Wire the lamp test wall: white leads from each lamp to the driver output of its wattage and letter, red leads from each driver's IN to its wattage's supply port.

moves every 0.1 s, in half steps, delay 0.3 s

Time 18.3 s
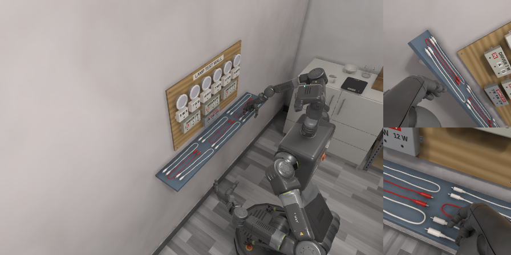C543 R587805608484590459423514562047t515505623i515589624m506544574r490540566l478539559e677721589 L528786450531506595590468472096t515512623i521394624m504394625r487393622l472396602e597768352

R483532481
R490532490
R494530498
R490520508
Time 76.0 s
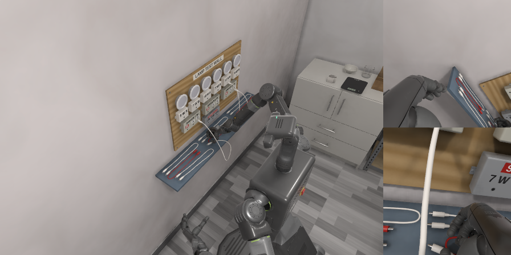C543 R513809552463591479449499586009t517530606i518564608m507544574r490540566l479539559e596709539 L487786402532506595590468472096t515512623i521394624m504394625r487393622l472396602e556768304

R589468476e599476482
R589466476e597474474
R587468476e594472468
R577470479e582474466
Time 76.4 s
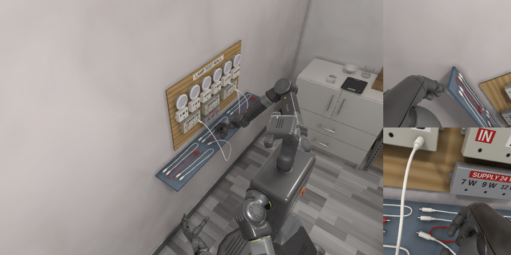C543 R528799550463590479449499586009t517530606i518564608m507544574r490540566l479539559e615703539 L487786402532506595590468472096t515512623i521394624m504394625r487393622l472396602e556767304

R563478483e563478469
R536486492e535482478
Re512490491
hold
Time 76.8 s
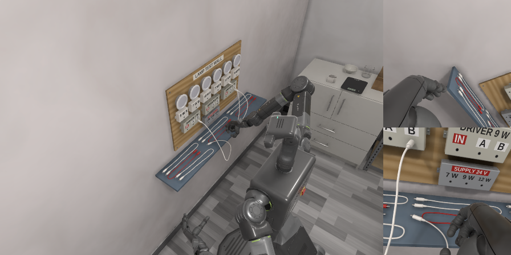C543 R545793545463590479449499586009t517530606i518564608m507544574r490540566l479539559e634698533 L487786402532506595590468472096t515512623i521394624m504394625r487393622l472396602e556767304

hold
hold
hold
R502498504502502500500e510506498
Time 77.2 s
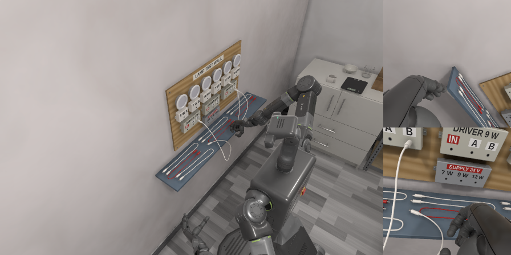C543 R549791544463590478448499586009t517530606i518564608m507544574r490540566l479539559e638696531 L487786402532506595590468472096t515512623i521394624m504394625r487393622l472396602e556767304

R503494514504504502500e524518499
R507492524506508504500e540532500
R511488531508510504500e554546498
R515490533510512504500e564560497
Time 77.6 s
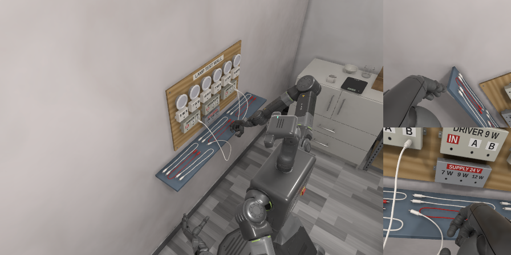C543 R549791544463591479449499586009t517530606i518564608m507544574r490540566l479539559e638697531 L487786402532506595590468472096t515512623i521394624m504394625r487393622l472396602e556767304

R517494531510514504500e566578497
R515500525508514502500e564594497
R511508515504510500500e558608497
R502514502498506498500e546618496
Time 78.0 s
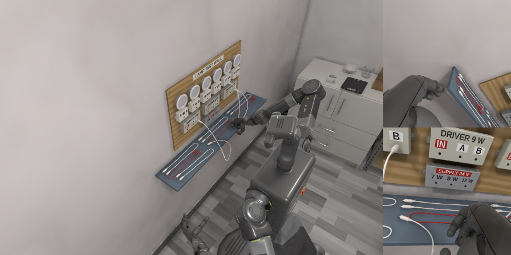C543 R552789549459590486454494589009t517530606i518564608m507544574r490540566l479539559e648705531 L487786402532506595590468472096t515512623i521394624m504394625r487393622l472396602e556767304

R494518490496500498500e528616495
R483520477494496496500e514618495
R475516469492490496500e500606498
R470516463490486496500e492602498
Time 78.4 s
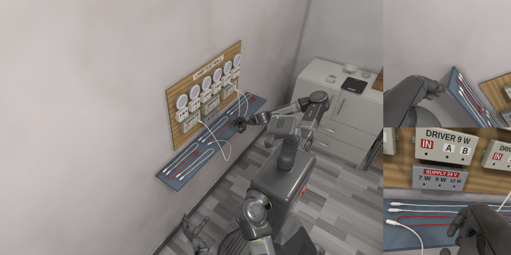C543 R554790553458590491461490591009t517530606i518564608m507544574r490540566l479539559e659724530 L487786402532506595590468472096t515512623i521394624m504394625r487393622l472396602e556767304

R472510463492484496500e486580497
R473508467494486498500e484566497
R479502473496488498500
R487500485
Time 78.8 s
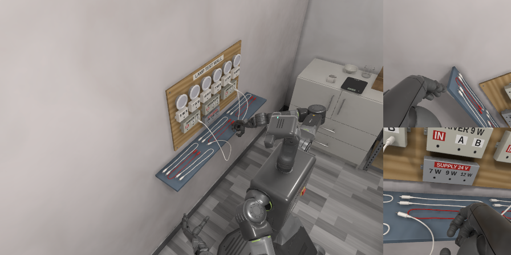C543 R551793547461591484456496590009t517530606i518564608m507544574r490540566l479539559e660746530 L487786402532506595590468472096t515512623i521394624m504394625r487393622l472396602e556767304

R492500494
hold
hold
hold
